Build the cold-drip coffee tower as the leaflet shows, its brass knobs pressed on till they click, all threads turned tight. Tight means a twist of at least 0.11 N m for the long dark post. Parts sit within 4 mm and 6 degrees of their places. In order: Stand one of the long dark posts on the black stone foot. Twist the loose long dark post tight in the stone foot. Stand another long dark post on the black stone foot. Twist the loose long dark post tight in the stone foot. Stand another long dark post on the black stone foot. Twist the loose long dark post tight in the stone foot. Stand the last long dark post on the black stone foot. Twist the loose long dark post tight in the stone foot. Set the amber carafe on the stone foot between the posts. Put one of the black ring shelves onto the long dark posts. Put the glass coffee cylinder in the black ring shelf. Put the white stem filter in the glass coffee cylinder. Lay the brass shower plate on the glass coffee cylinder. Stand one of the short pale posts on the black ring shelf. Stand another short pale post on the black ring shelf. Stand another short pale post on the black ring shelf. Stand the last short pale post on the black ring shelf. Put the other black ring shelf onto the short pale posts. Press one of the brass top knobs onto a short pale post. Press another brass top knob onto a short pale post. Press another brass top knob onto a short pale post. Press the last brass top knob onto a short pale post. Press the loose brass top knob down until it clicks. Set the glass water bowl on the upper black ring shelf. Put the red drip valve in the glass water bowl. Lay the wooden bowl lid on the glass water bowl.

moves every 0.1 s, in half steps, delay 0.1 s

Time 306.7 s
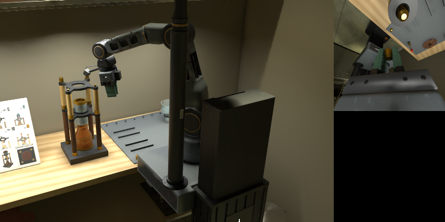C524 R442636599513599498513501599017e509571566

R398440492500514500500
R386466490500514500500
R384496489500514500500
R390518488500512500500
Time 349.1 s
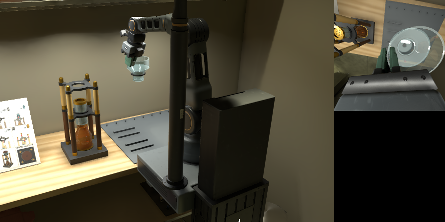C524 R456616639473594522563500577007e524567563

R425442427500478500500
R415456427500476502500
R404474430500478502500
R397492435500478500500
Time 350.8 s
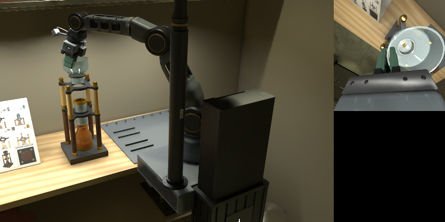C524 R401611602466594509526500597007e497575568

R504508501
R502508500502502502500
R500510500
R502510500
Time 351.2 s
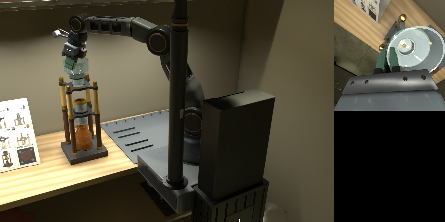C524 R402614602465593510527499596007e499575568

R500510500
R500510500
R502510500
R502510500
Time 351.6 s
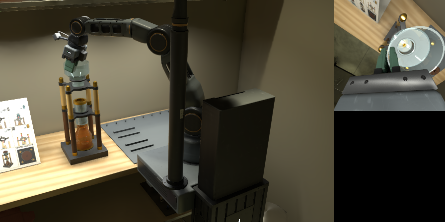C524 R402616602465593511527499596007e499575567

R500510500
R500510500
R500510500
R502508500
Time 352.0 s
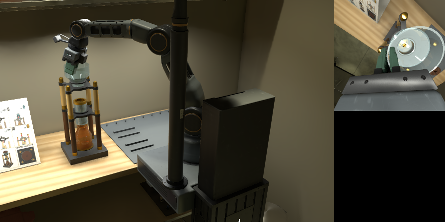C524 R402619602465593511527499596007e499575568

R502508500
R500510500
R500510500
R500510500
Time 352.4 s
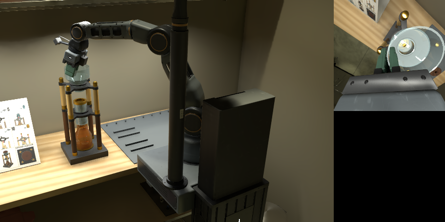C524 R402621602465593511527499596007e499575567

R502510500
R500500500
hold
hold
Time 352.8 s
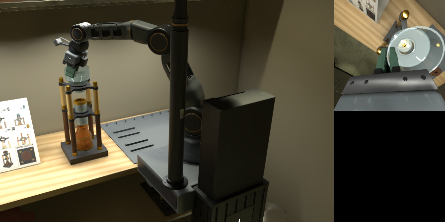C524 R402621602465593511527499596007e499575567

hold
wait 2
R500500502500500500514
hold
hold
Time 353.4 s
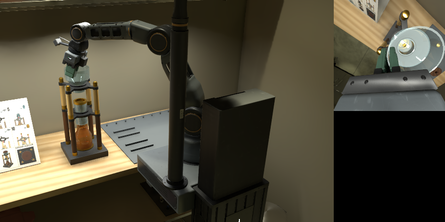C524 R402621602465593510527499596010e499575568

hold
R502498500
R502478500
R502454500
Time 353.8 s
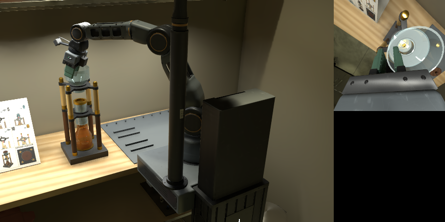C524 R402621602465593511527499596021e499575568

R514446502500498500500
R532448505500496500500
R551454510500494502500
R565462513500494502515
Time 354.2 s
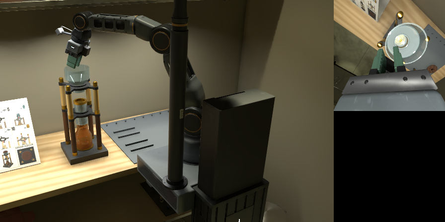C524 R408608604464593510524499597021e504572567

R580488517502492502500
R592520521502490502500
R598550522500490502500
R596568522500490502500
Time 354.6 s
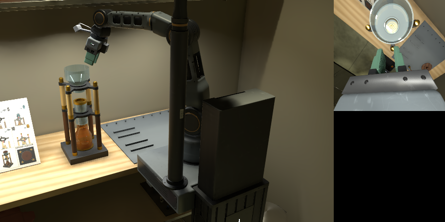C524 R425610608461592508518499598028e516568563

R592578521500490502500
R590582519500490500500
R588584518502490500500
R588584518502492502500
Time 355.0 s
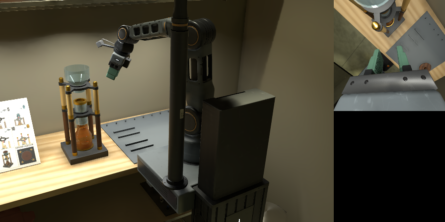C524 R448630613459591505509499600036e530567556

R588584518500492502500
R588584518500490502500
R586584518500490502500
R586582518500490502500
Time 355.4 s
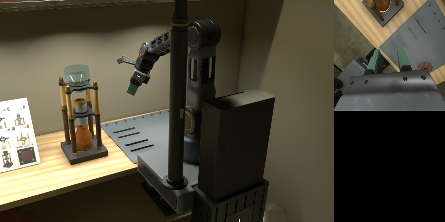C524 R465646617456590502504499600036e533567554

R588584518500490500500
R588584518500490500500
R586584520500490502500
R586584520500490502500
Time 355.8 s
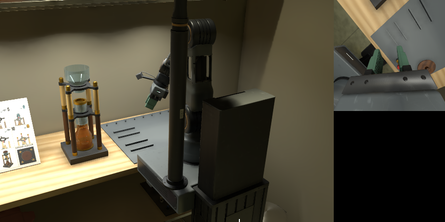C524 R487667622454589498495500600036e529567562

R584582518502490502500
R580580517502490502500
R563566514500492500500
R543546511500494500500
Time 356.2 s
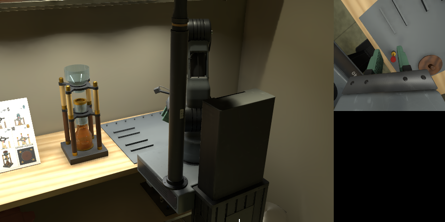C524 R504684626453588496489499599036e530571580

R521524506
R508510503
hold
hold
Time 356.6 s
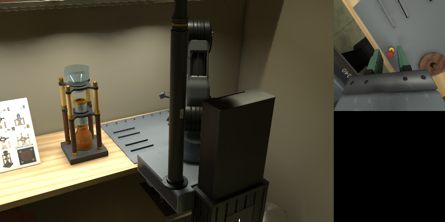C524 R507688627453588495488499599036e531572584

R498520500
R498540500498500498500
R498540500
R498530500500500500464
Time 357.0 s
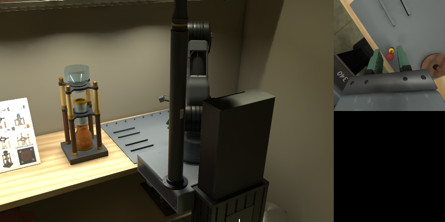C524 R507694627454588494488500599036e531575590

R500516500
hold
hold
hold
